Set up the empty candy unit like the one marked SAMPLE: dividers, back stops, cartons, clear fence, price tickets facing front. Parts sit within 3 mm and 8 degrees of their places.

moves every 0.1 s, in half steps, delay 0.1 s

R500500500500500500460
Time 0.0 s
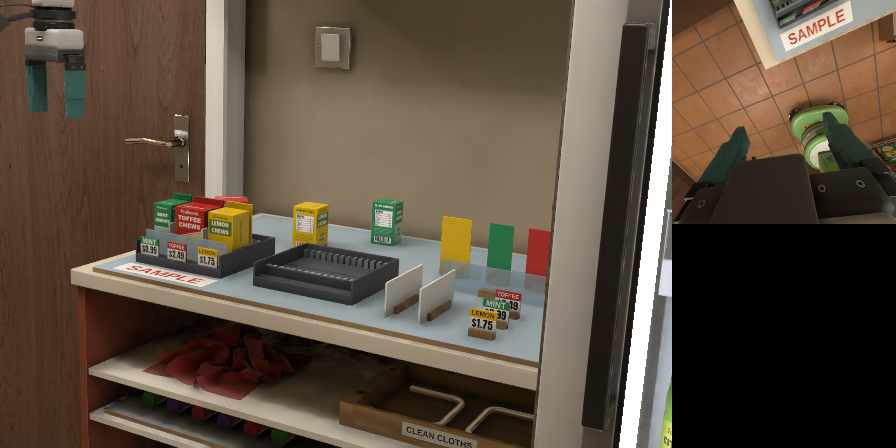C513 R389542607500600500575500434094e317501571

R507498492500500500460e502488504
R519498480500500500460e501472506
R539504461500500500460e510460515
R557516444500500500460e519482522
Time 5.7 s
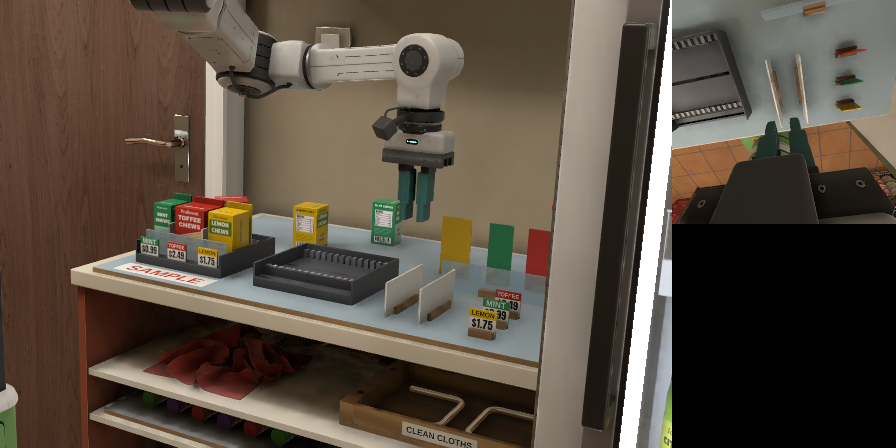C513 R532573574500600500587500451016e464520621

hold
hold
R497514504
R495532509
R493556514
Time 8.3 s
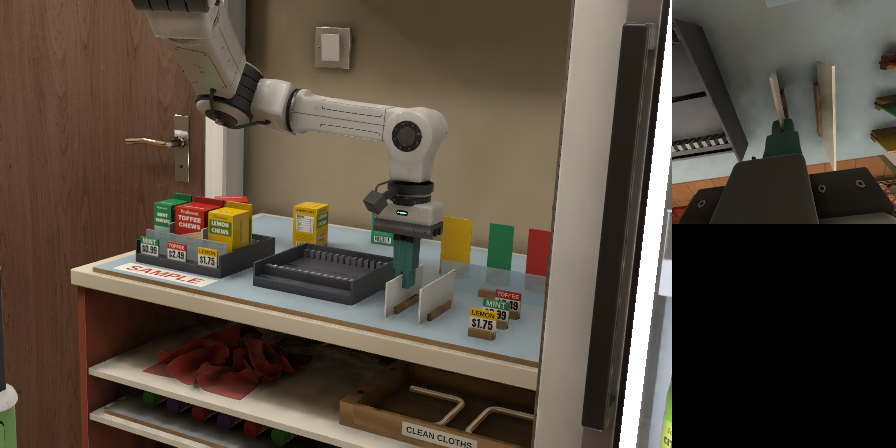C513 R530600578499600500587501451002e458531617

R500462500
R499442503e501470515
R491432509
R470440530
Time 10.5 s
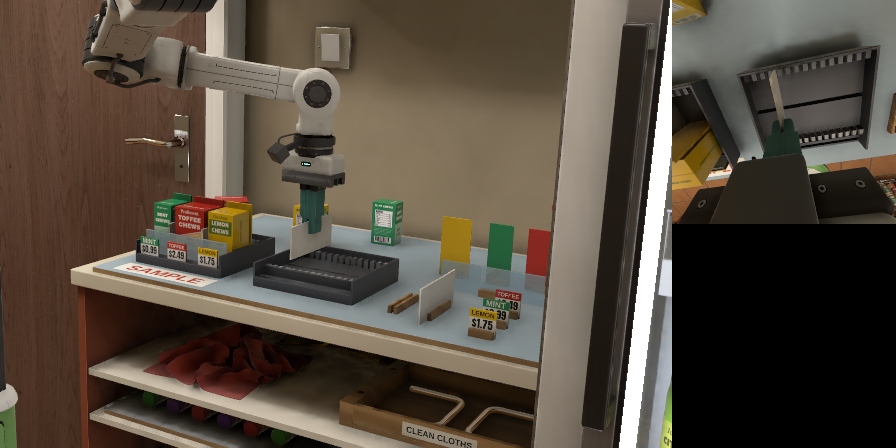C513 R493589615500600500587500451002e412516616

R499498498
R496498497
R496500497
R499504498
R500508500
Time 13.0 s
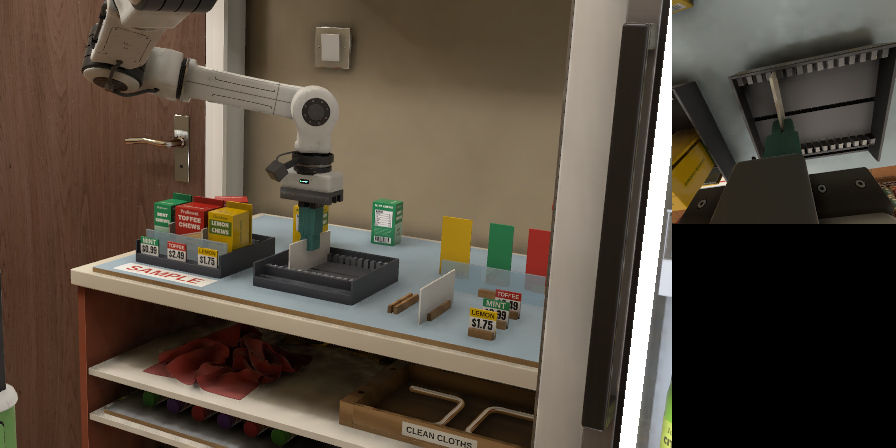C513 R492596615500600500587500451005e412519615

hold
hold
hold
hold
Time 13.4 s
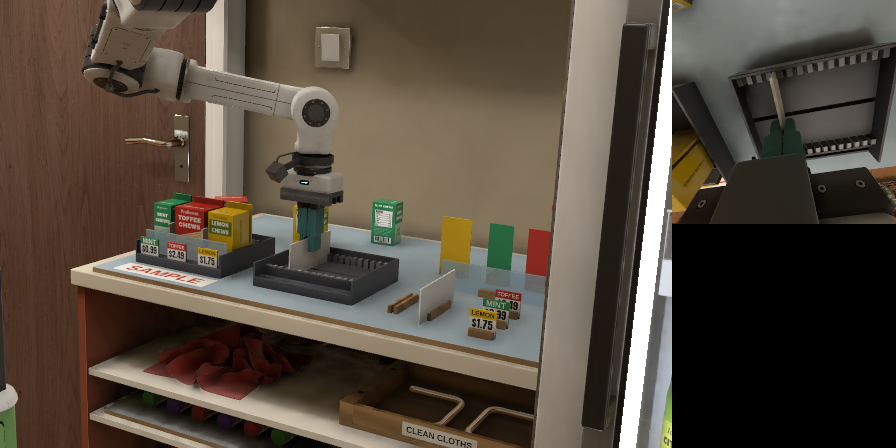C513 R492597615500600500587500451005e412519615

hold
hold
hold
hold
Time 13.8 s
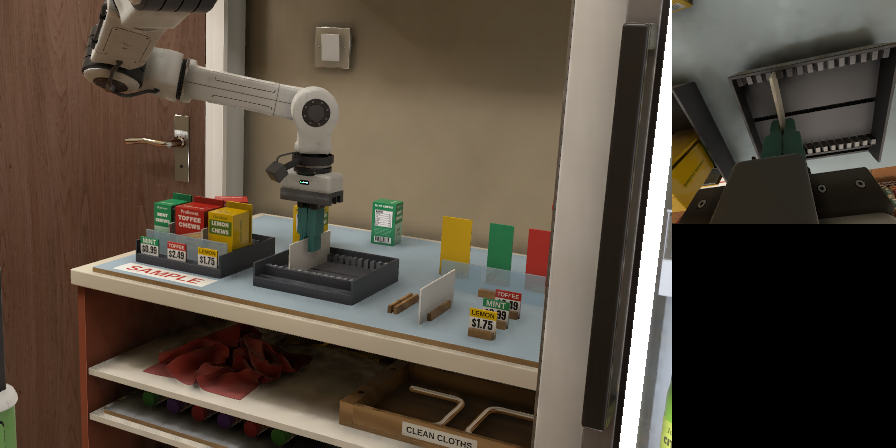C513 R492597615500600500587500451005e412519615

R499480498500500500510
R501458497
R502438499
R507430497e502462514
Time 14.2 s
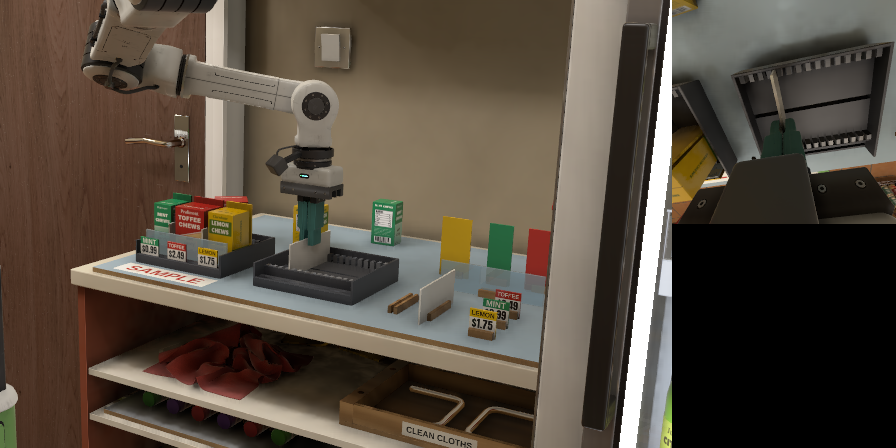C513 R492591614500600500587500451009e411516616

R525438477e523470520
R548456457e547488524
R567480441e574508525
R578498432e593520522
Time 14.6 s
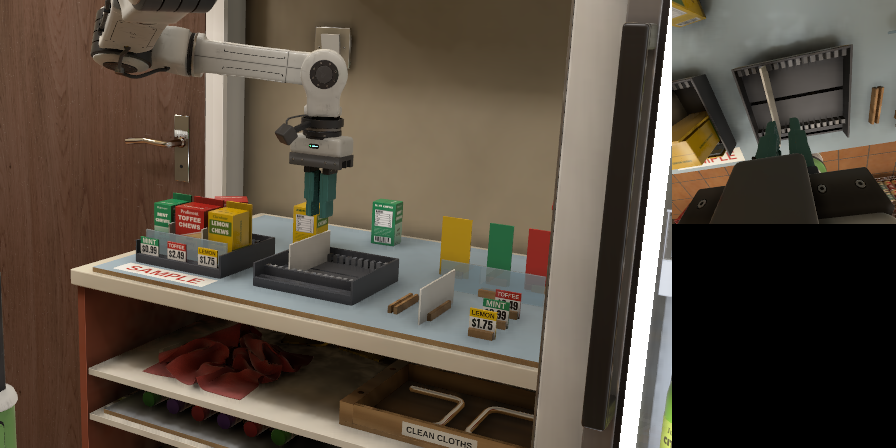C513 R499580609500600500587500451015e420513620

R583510427e601530516
R581514428e604530510
R581514428e606528503
R581514428e607526496
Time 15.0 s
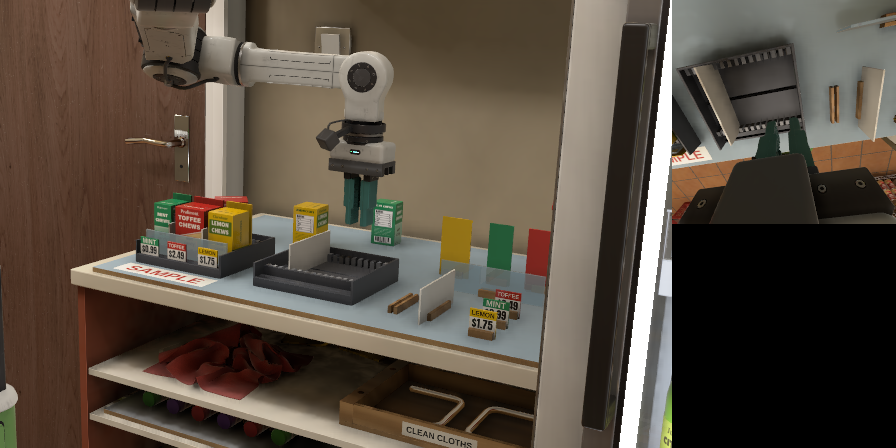C513 R516582594499600500587501451015e442518623

R580514431e604526490
R575516433e599524484
R567514441e586520481
R557512448e575514480
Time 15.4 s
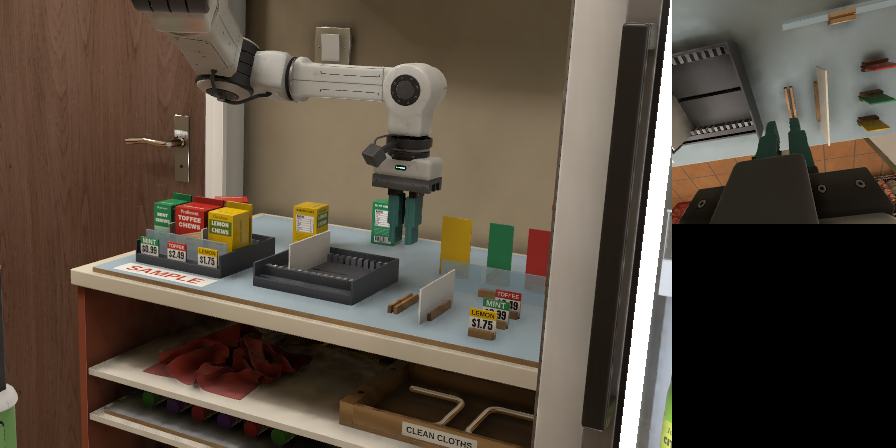C513 R533585579499600500587501451015e463523620

R545514461
R533516471
R518516482
R509514491
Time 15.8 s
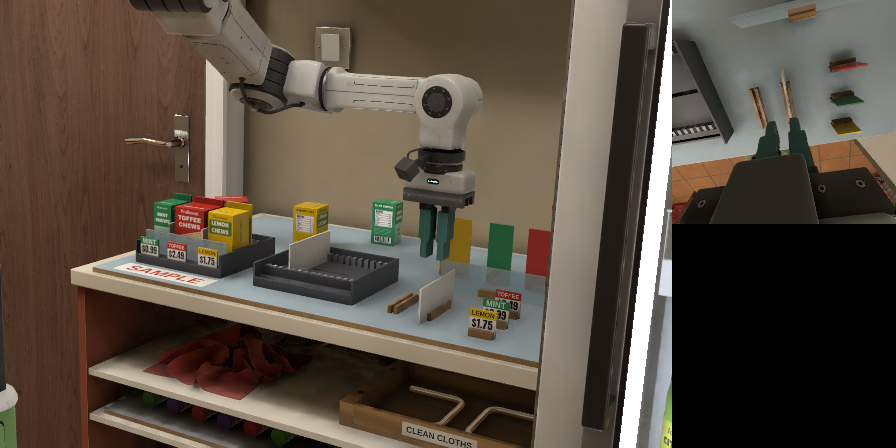C513 R541588572499600500587501451015e472526616

R504508498
hold
hold
R500514500
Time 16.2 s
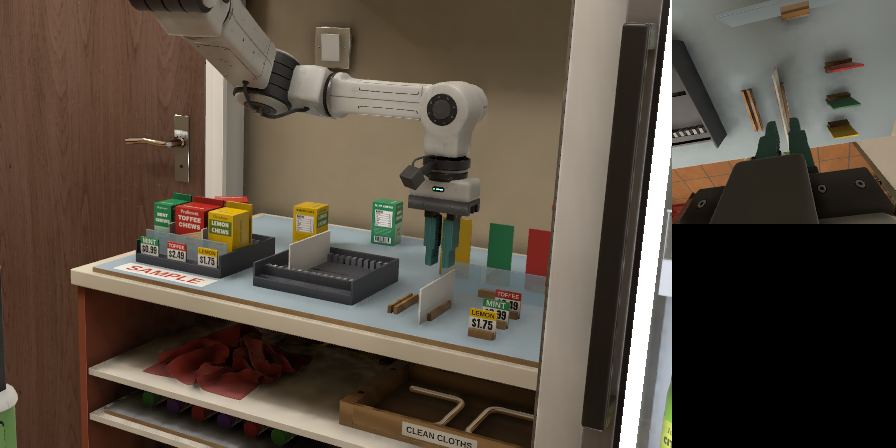C513 R542590571500600500587500451015e473526616

R500530500
R497542499
R498542501
R500534500
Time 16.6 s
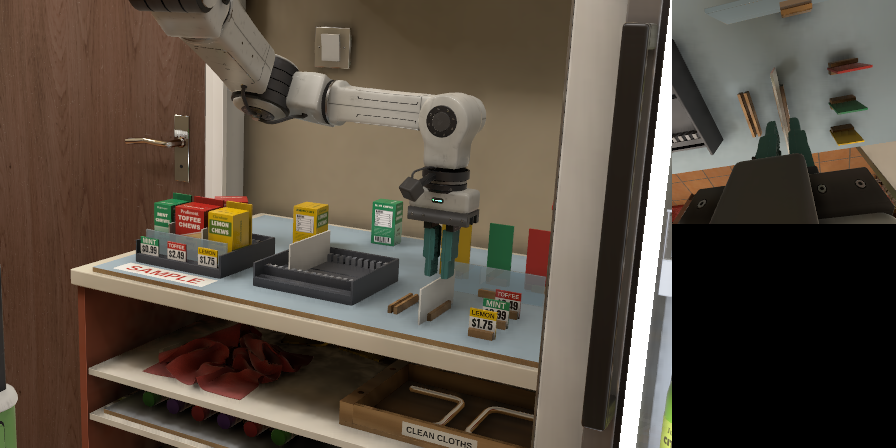C513 R542596571500600500587500451015e472530614

R500522500
hold
hold
hold
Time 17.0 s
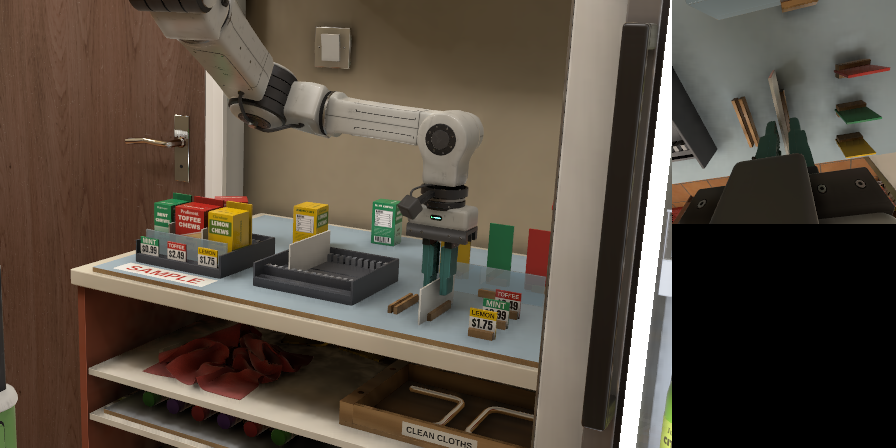C513 R542600571500600500587500451015e471532613

R500500500502500499484
Re504494503
R499500498500500500500
hold
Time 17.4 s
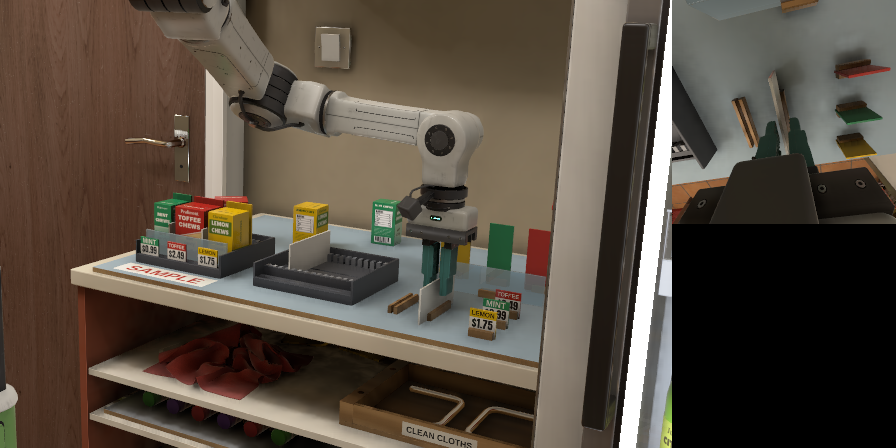C513 R542600571500600501587500451013e472531614

hold
R500498500
hold
hold
hold
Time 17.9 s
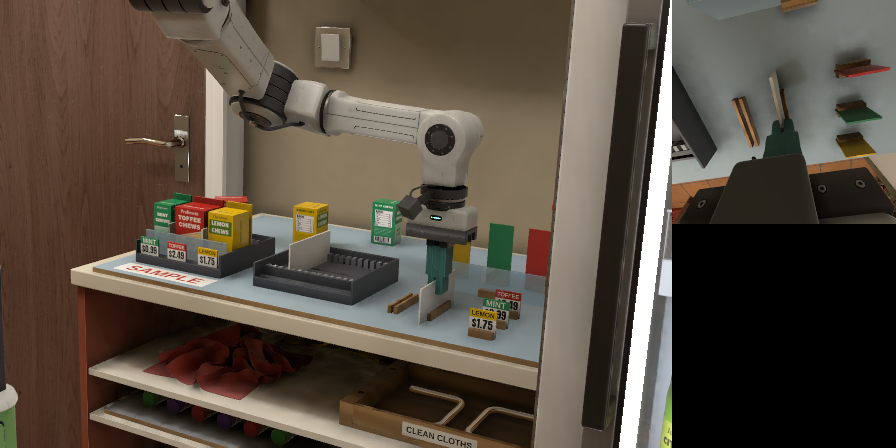C513 R542600571500600500587500451002e472531614

R500480500
R498458501
R494436505
R485430514e488464521
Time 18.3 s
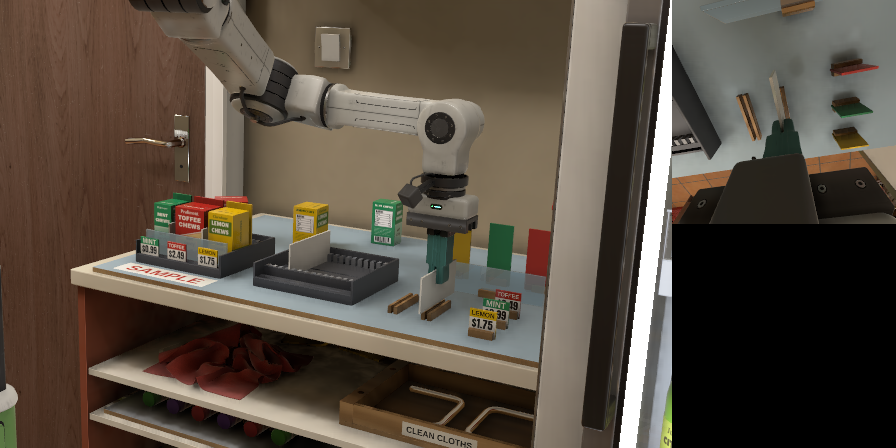C513 R541593572500600500587500451002e472528616

R463442540e456464528
R441466562e421472529
R425486576e398480524
R420498578e393482518
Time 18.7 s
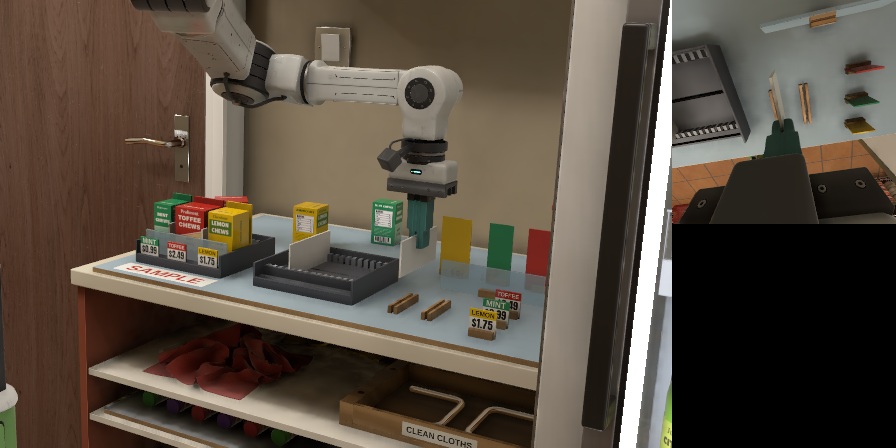C513 R530584583500600500587500451002e457522621

R421504580e392482510
R422506579e395482503
R429508574e408482497
R435512564
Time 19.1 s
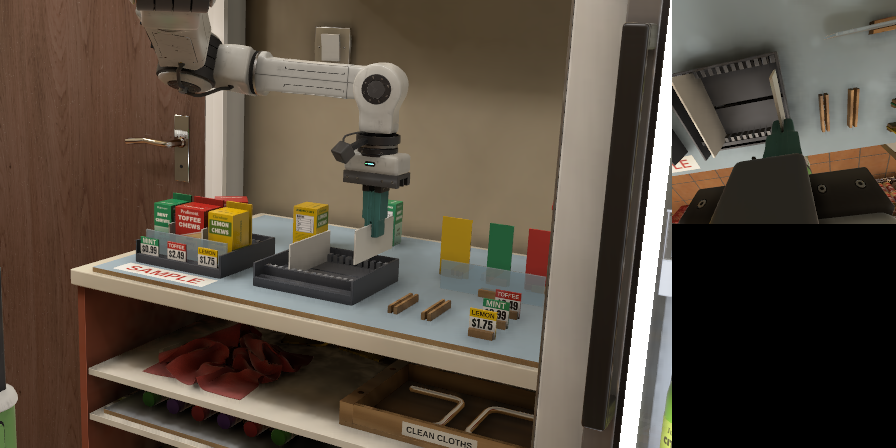C513 R514586599500600500587500451002e435518622

R455516546
R476518525
R493512508
hold
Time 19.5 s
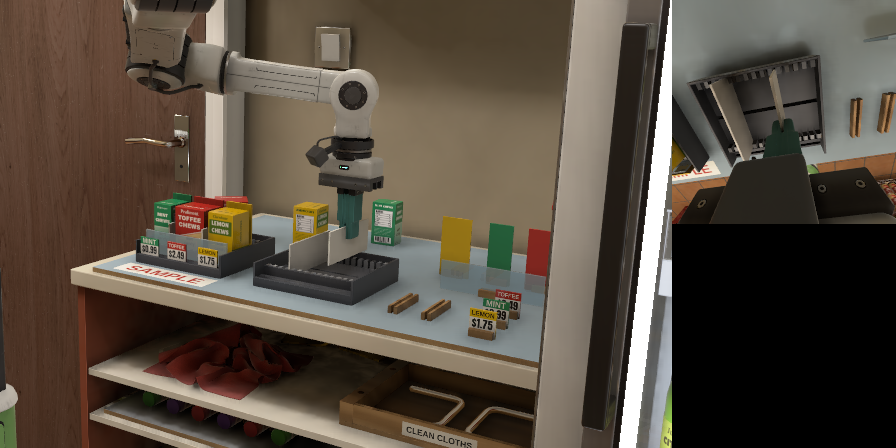C513 R508589606500600500587500451002e428518621

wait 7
R500500500
R500504500
R500508500
R500510500
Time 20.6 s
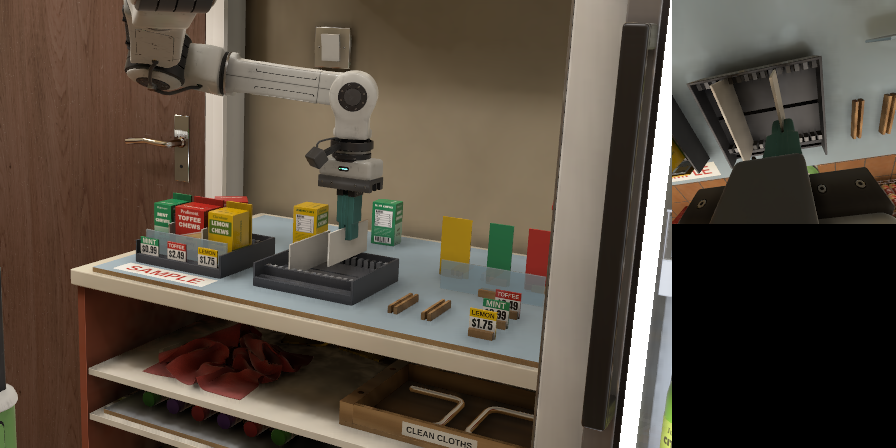C513 R508589606500600500587500451002e428519620

R500512500
R499512498
R499512498
R500510500
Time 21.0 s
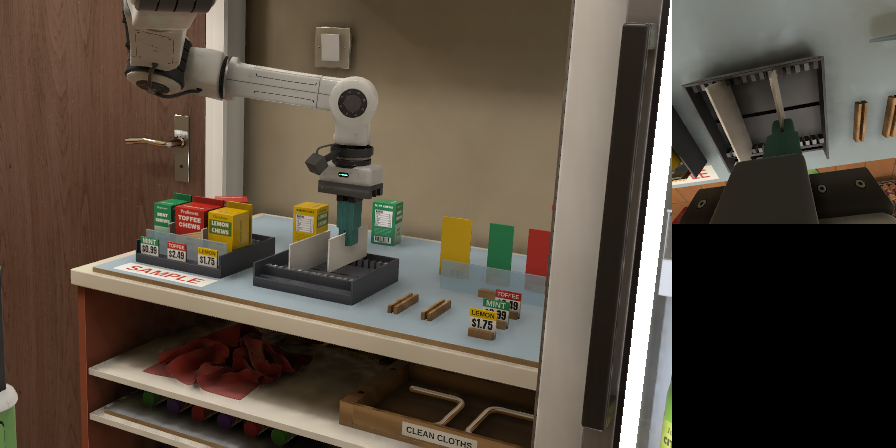C513 R508592606500600500587500451002e428520620

R500510500
R501510497
R501512497
R500510500
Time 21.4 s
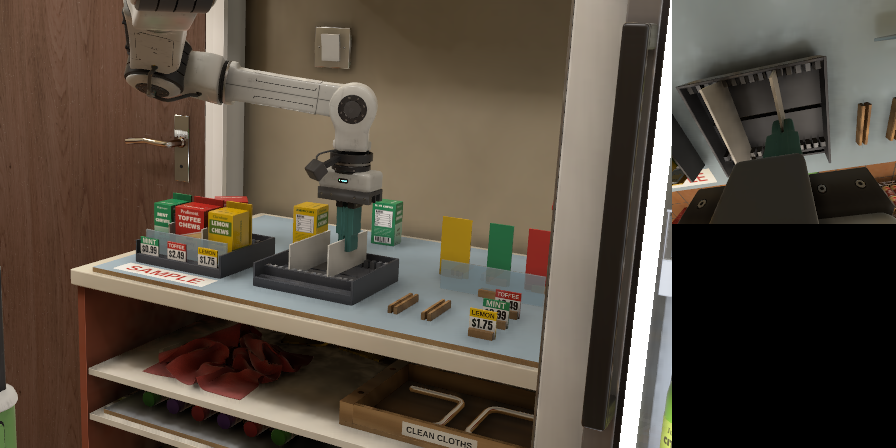C513 R508594606500600500587500451002e428522619

R500510500
R500508500
hold
hold
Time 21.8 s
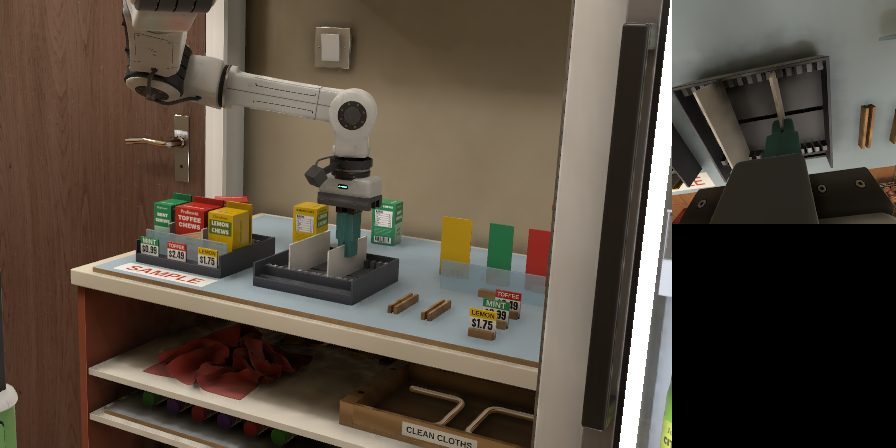C513 R508596606500600501587500451002e428522619

R500500500500500500510
R500500500500500500506
hold
hold
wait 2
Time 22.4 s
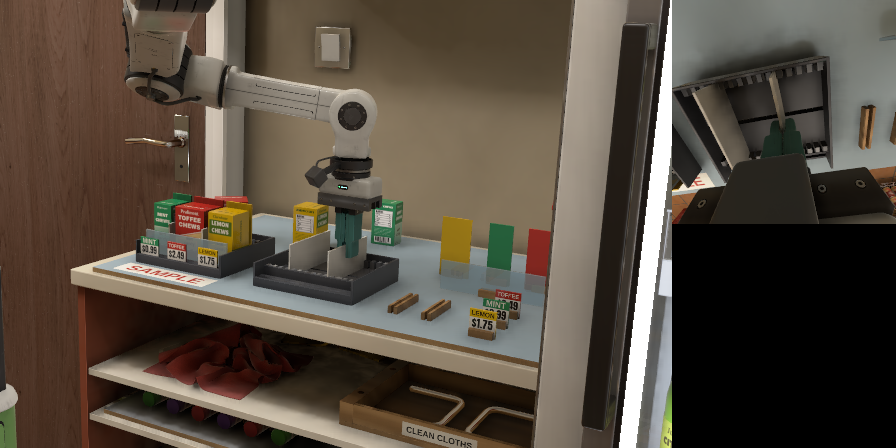C513 R508596606500600500587500451005e428523619

hold
hold
R500480500500500500510
R500458500e501474511
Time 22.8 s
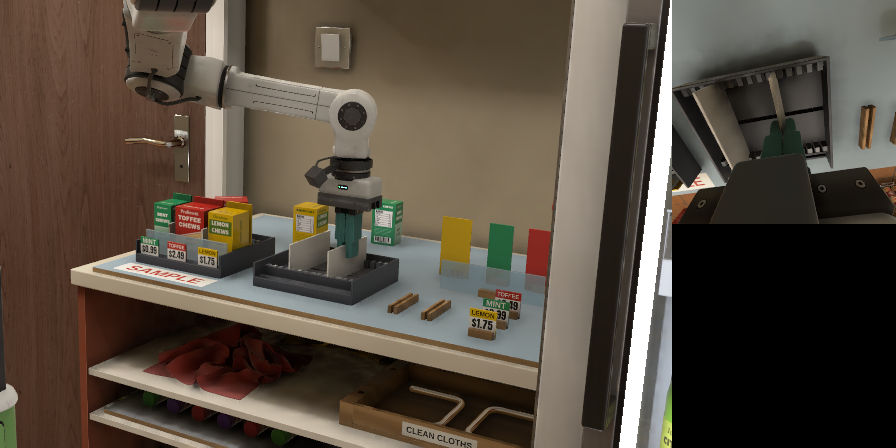C513 R508596606500600500587500451005e428522619

R503434501500502500500e501462515
R508422498500506500500e506456517
R523430502500516500500
R540450505500528500500
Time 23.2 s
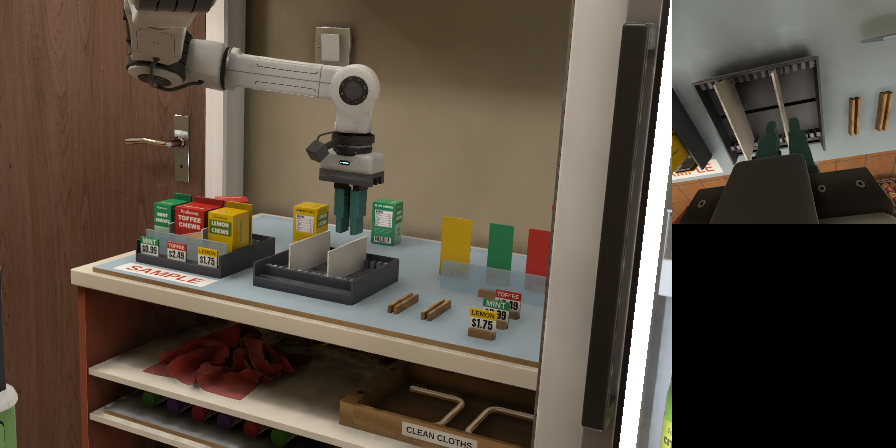C513 R509582606500600501586500448015e430514623

R552472506500536500500
R556482506500538500500
R556490506500538500500
R554494507500538500500
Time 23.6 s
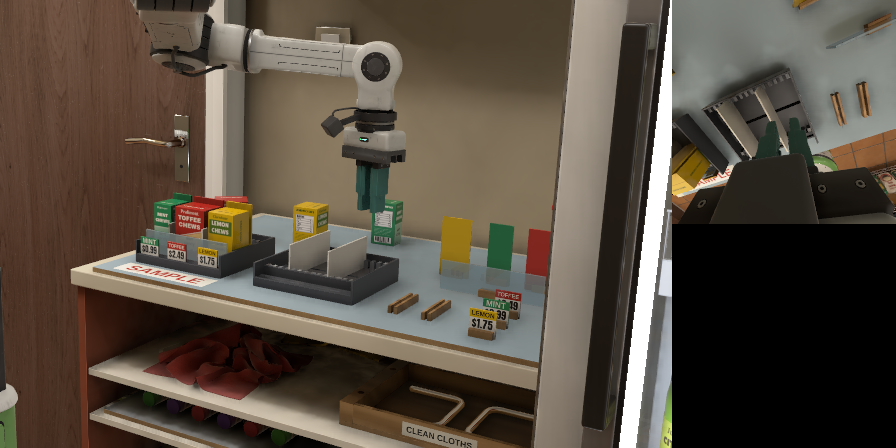C513 R520576607500600500570500428015e441510625

R554498507500538500500
R554498507500538500500e555486505
R556498506500538500500e555484503
R554496507502538499500
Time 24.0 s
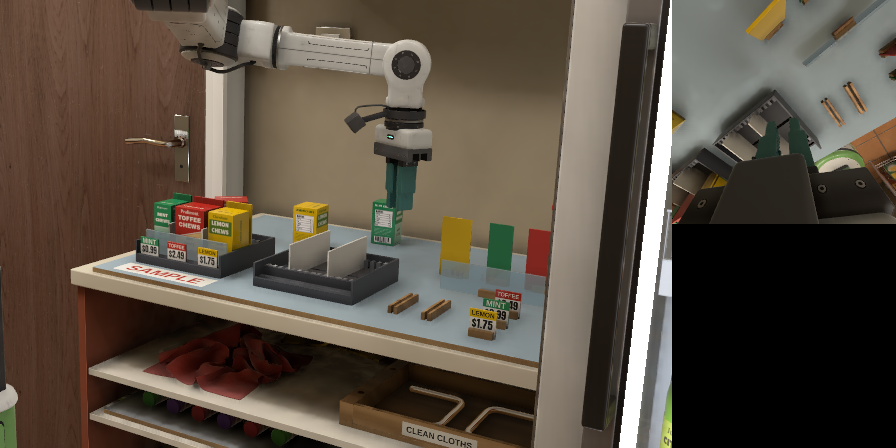C513 R532576609500600500547500412015e453507626

R556496506500538500500
R554498507500538500500
R554496507500538500500
R554496507501538497500
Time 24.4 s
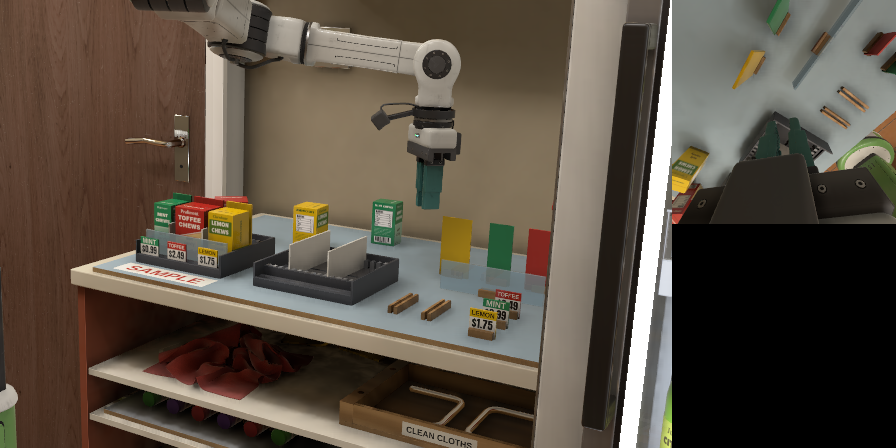C513 R543576610499600500521500402015e464506625

R556496506501538497500
R556498506500538500500
R556496506500538500500e554488488
R554496507500538500500e551488487
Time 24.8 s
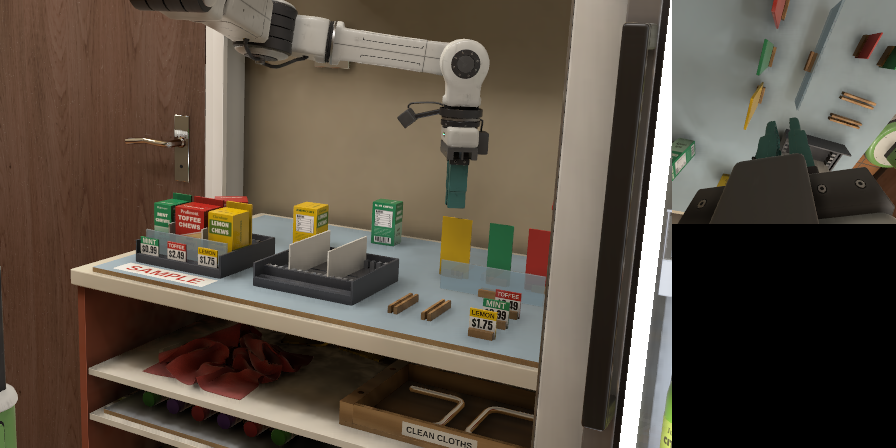C513 R555575612500600500493500400015e476505623

R554496505502538499500e552492484
R554498505502538499500e549498481
R554500507500538500500e550496479
R550504507500534500500e547498478
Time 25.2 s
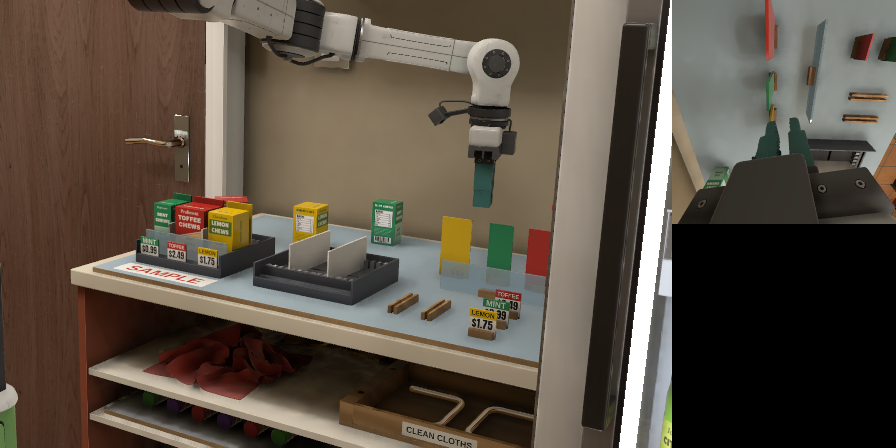C513 R566574613500600500466500406015e486504619

R537510504500524500500e533500482
R521516501502514499500
R507512501502506499500
hold
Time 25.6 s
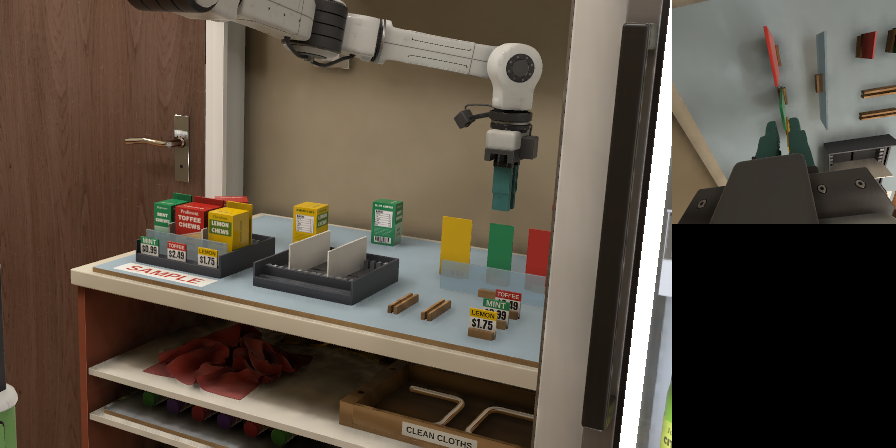C513 R573577614500600501452500413015e492504616

hold
hold
R500516500
R500530500
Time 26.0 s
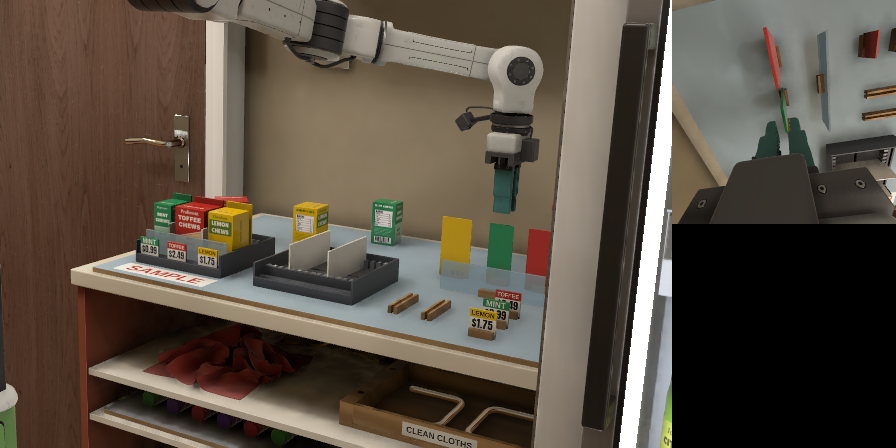C513 R573578614500600501451501413015e492505616

R498542501
R498542501
R500534500500502500500
R500520500
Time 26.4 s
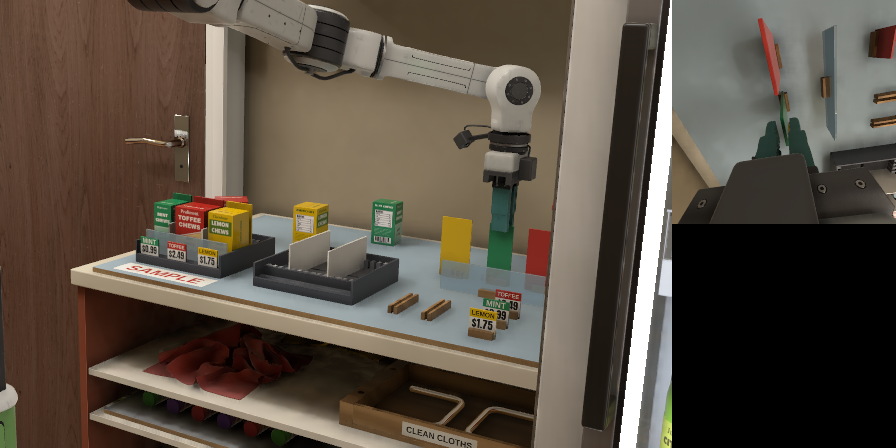C513 R573587614500600501451500413015e493510614

R500508500
hold
hold
R499498498500500500484
hold
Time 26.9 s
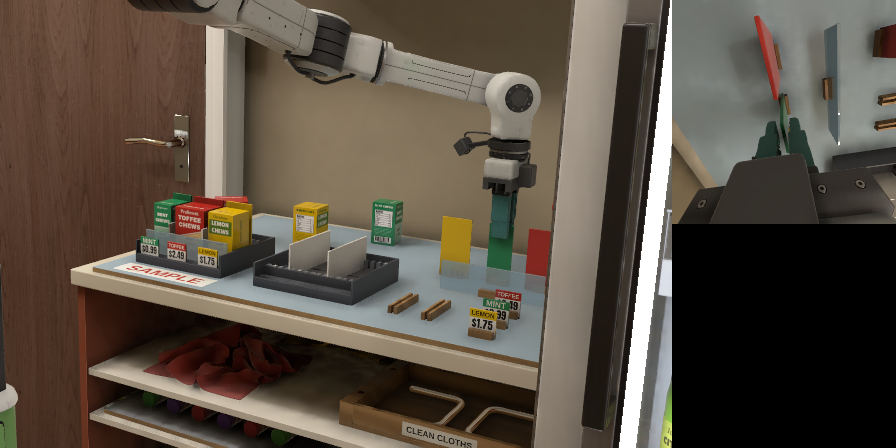C513 R573588614500600501451500413015e493510614

hold
hold
hold
hold
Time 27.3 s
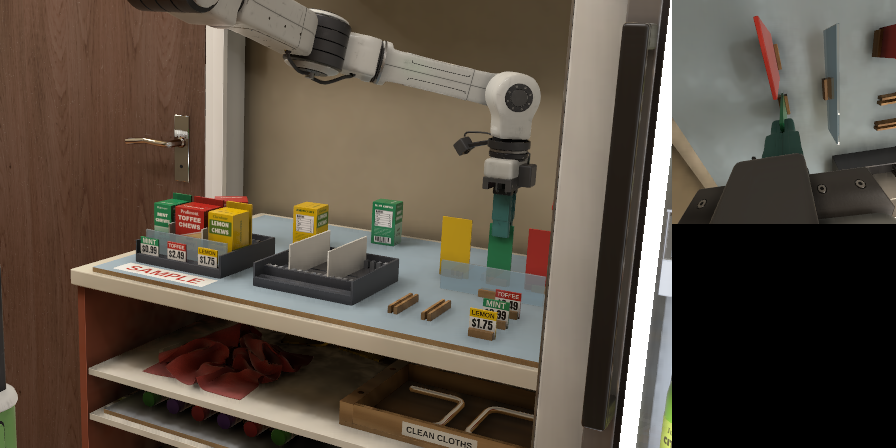C513 R573588614500600501451500413003e493510614

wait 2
R500482500
R500462500
R495438498e492462515
R483428497
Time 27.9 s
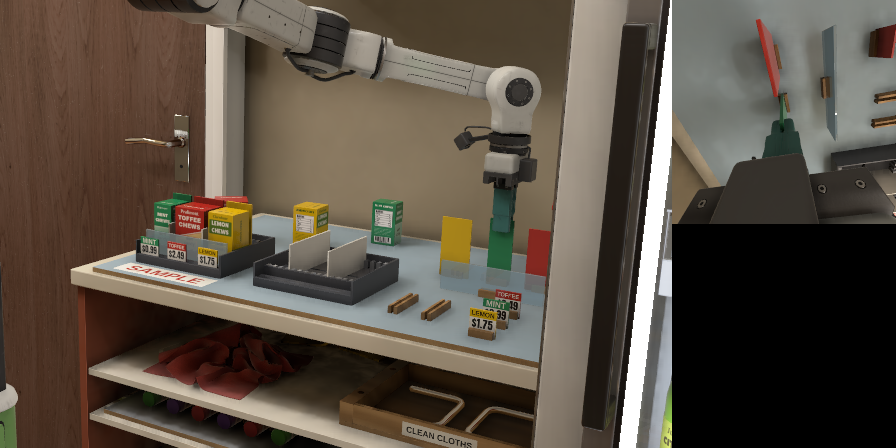C513 R573583614500600501451501413003e492507615

R454434491
R424452485
R405468483
R399480484e405490532
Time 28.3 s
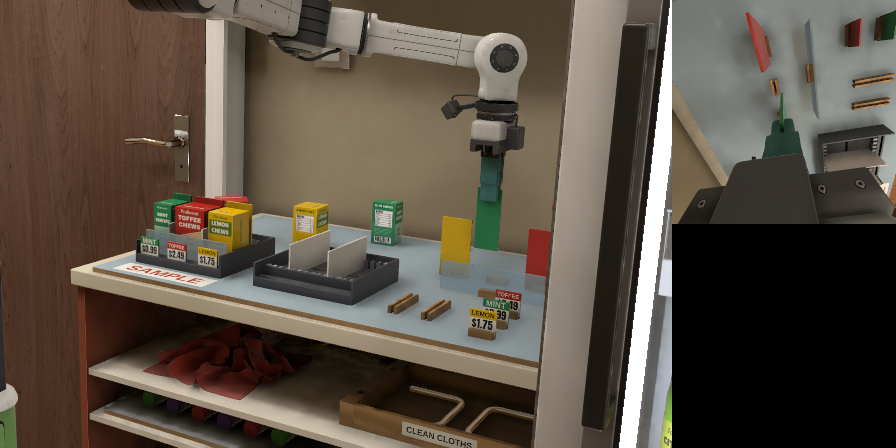C513 R562570612500600501451501413003e478501623

R396488487e402492527
R396492492e406492521
R396494496e403494515
R396494501e401494510
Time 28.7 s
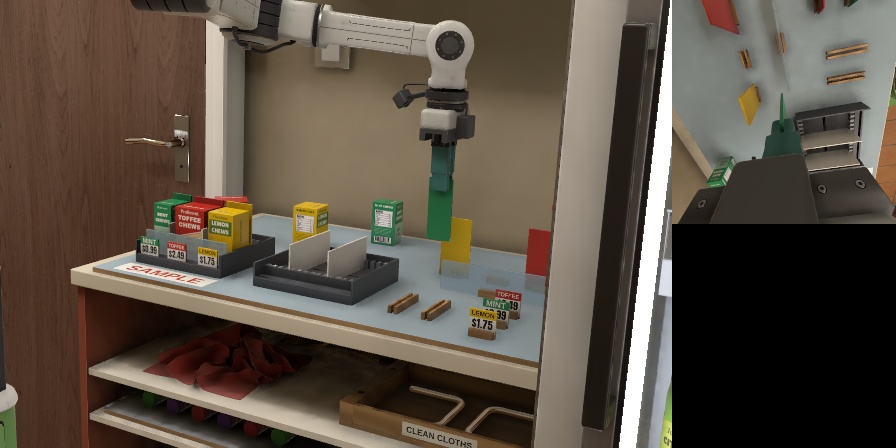C513 R541568610501600501451501413003e458499627

R395492503e398492504
R397492507e397492498
R399492511e396492492
R399492515e394486486
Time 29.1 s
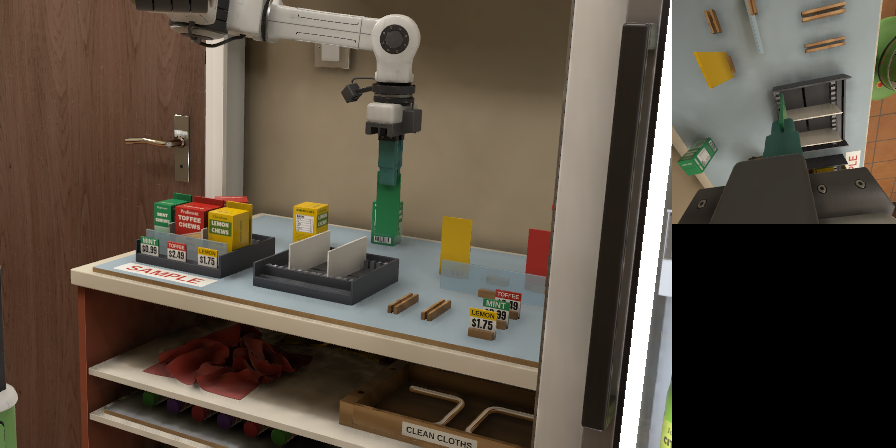C513 R519566611500600501451501413003e436498627

R398492518e392492478
R399492521e393520467
R408496522e398524462
R419502521
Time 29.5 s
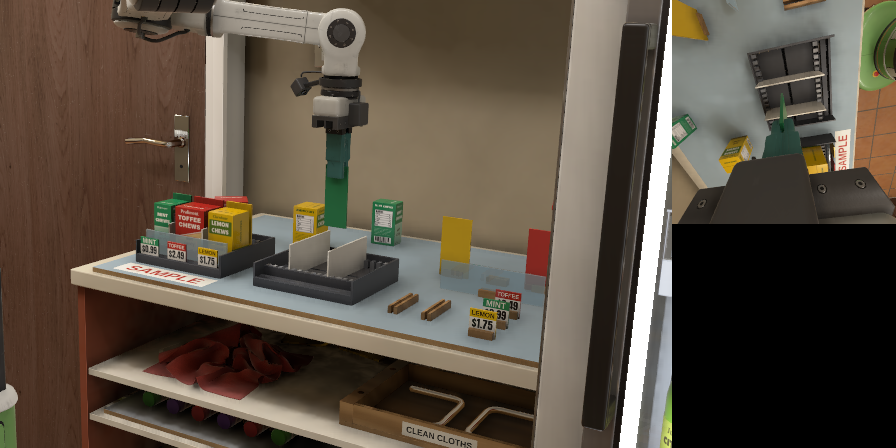C513 R498565615500600501451501413003e413500621

R443508516
R469512510
R488510503
hold
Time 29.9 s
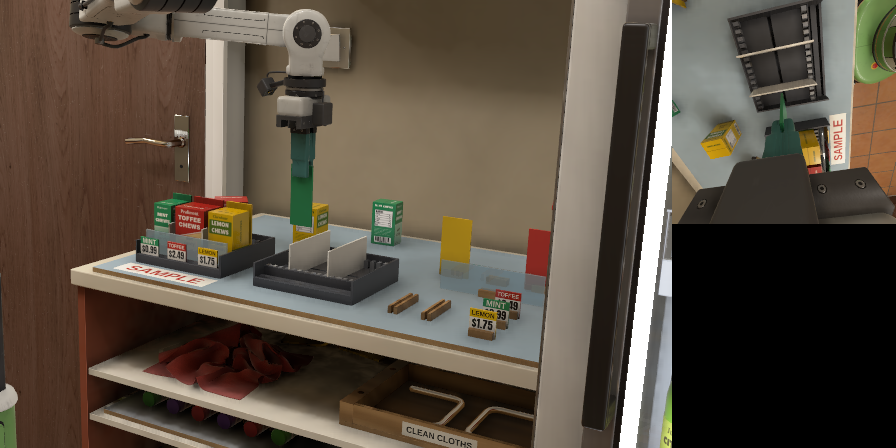C513 R488566618500600500451500413003e405500617

R500500500
hold
hold
R502506499500498500500
R502512499
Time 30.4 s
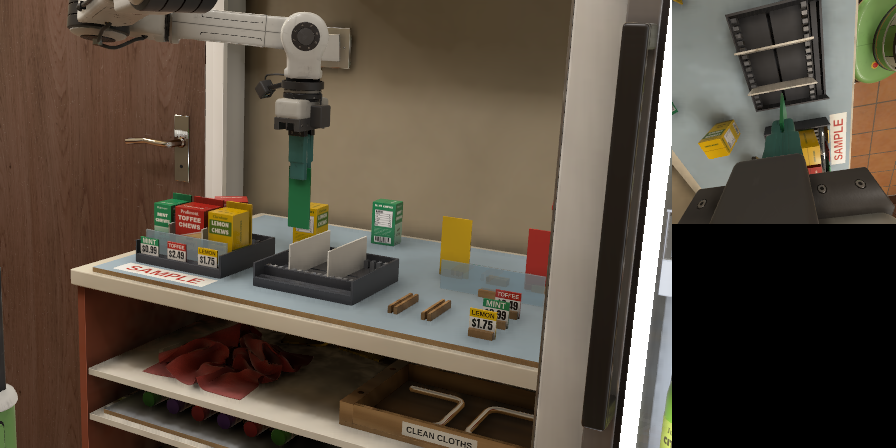C513 R487567618500600501451500413003e405501617

R502522499
R500530500
R500538500
R500540500
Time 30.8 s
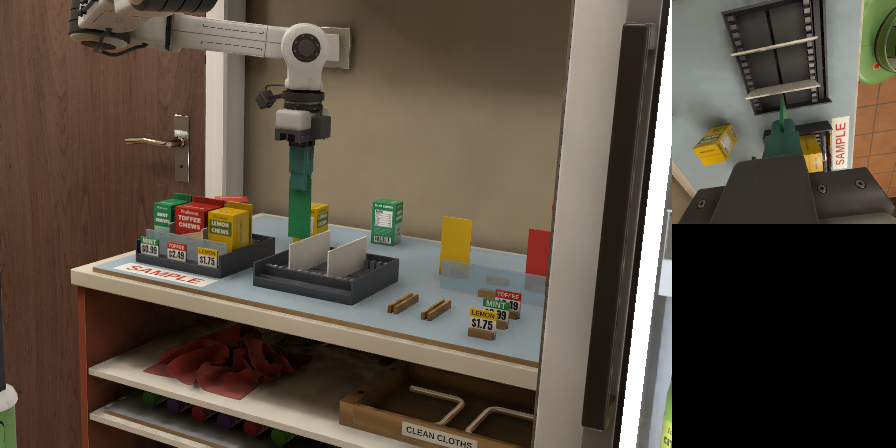C513 R488573618500600500451500413003e406504616

R500540500
R500540500
R500536500
R500530500e501512497
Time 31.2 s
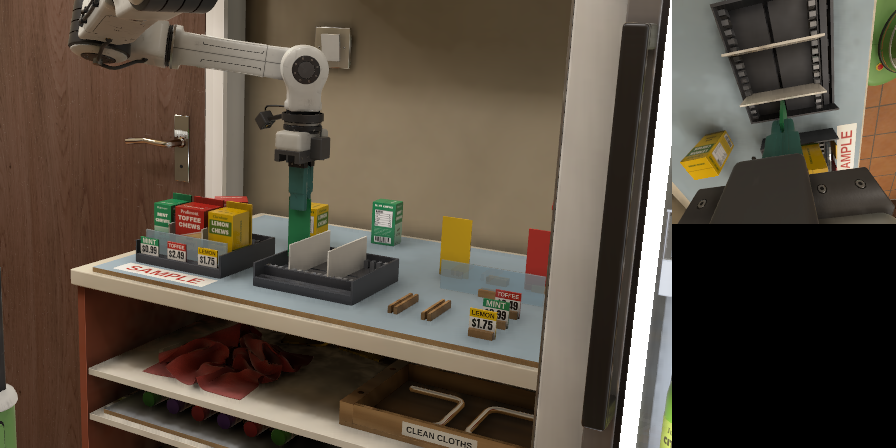C513 R488582618500600500452500413003e406509615

R500524500e502506499
R499518498
R502510499
R500504500
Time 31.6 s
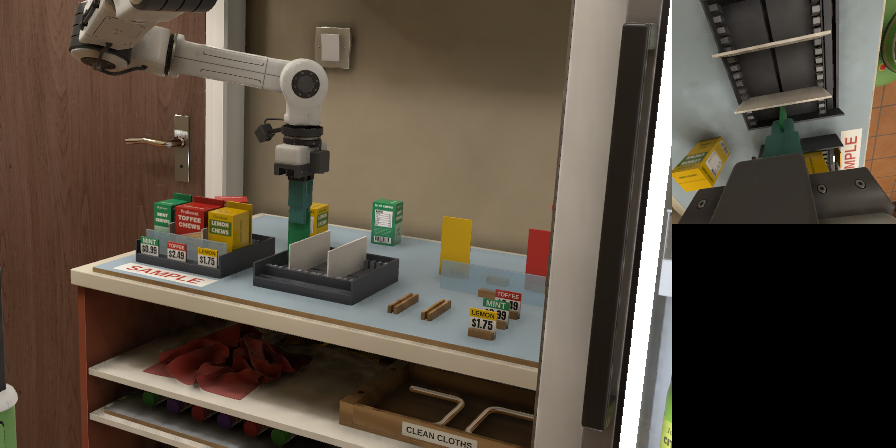C513 R488586618500600500451500413003e407511615

hold
hold
R500500500
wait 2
R500500500500500500510
R500500500500500500506
hold
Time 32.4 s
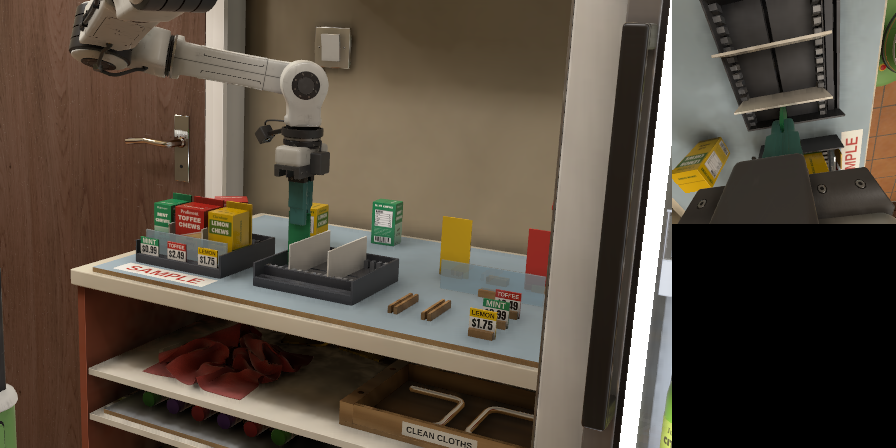C513 R488586618500600500451500413003e407511615

hold
hold
hold
hold
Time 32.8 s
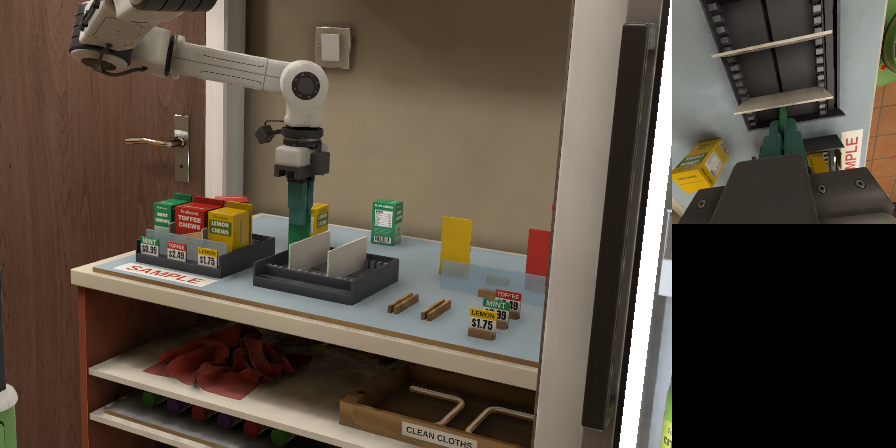C513 R488586618500600500451500413007e407511615

hold
hold
hold
hold
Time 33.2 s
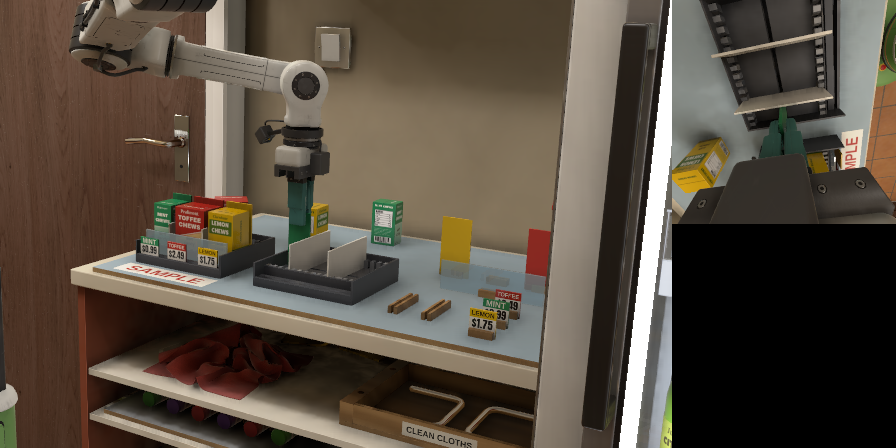C513 R488586618500600500451500413007e407511615

hold
hold
R500482500500500500508
R500460500
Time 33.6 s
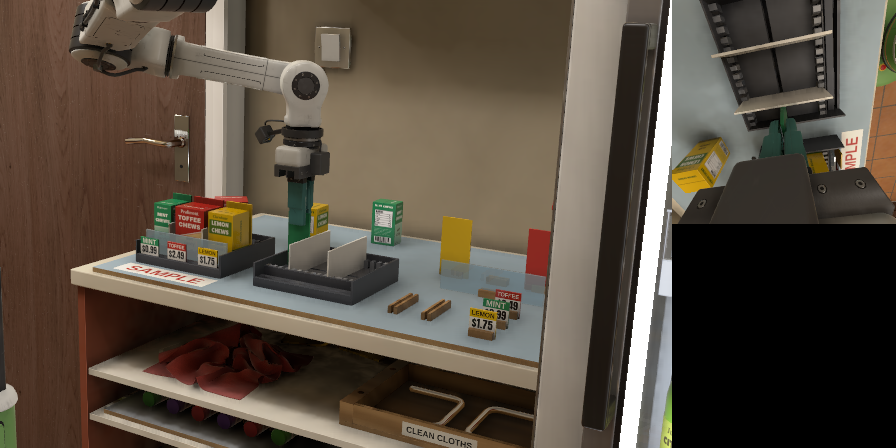C513 R488586618500600500451500413007e407510615

R505432497
R516420492
R543434484
R572458475e570484535
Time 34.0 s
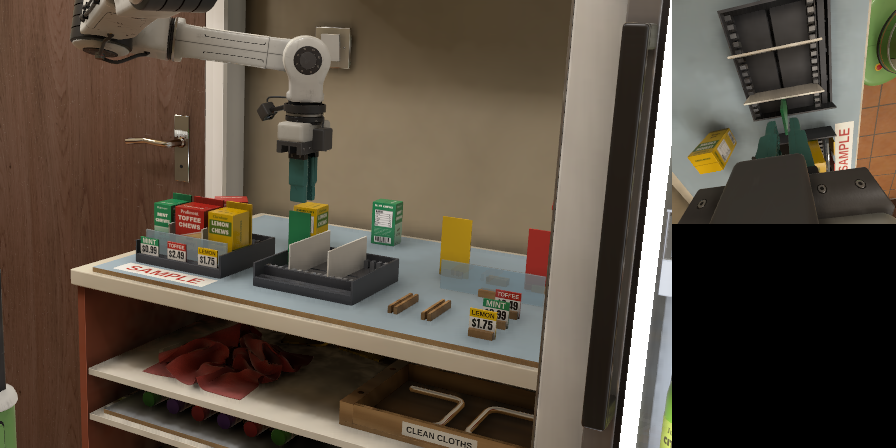C513 R490572617500600501452501412015e410504618

R592480470e596494538
R601492470e607504533
R603498471e610510525
R602498473e606510518
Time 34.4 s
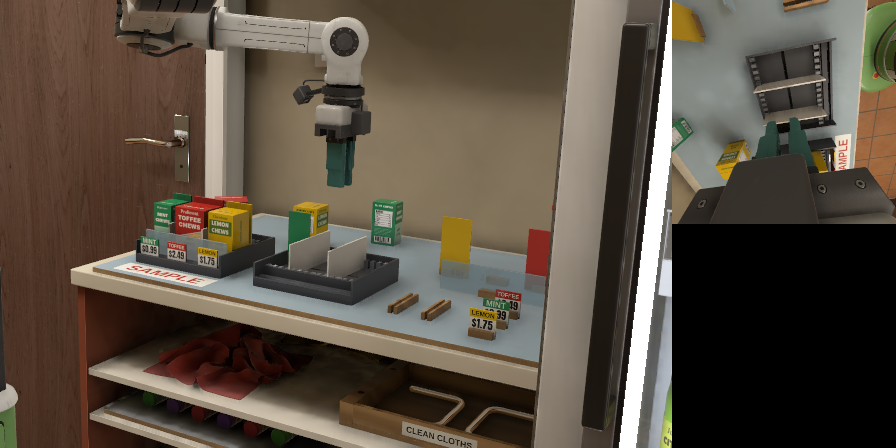C513 R509568611500600500451500413015e431504625

R602498476e605506512
R602500478e605504506
R604498481e604502499
R603498484e603500493
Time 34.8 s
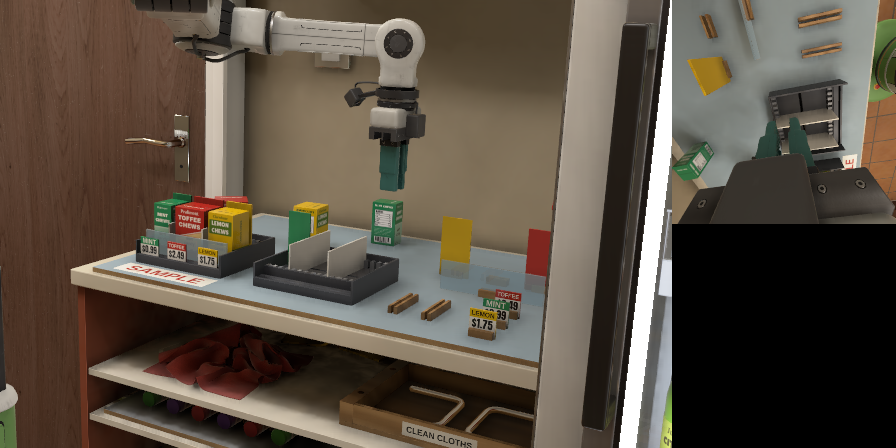C513 R531568606500600500452500413015e454505627

R603498489e600496488
R604496490
R605496492
R604498495
